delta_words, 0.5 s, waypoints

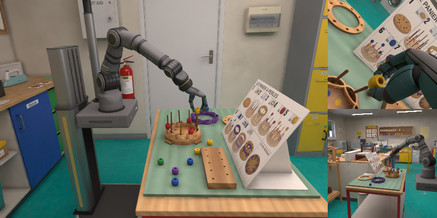R 140 338 932, 0 100 0, 100 0 -9, 17, tips 13 23 104, 21 54 106, 6 53 105. Base. Camera 495, -1 33 94, 100 3 0

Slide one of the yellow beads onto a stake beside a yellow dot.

R down 44 near 1 tipaway 0 close 15t501509498i499495499m500496499 B500500500
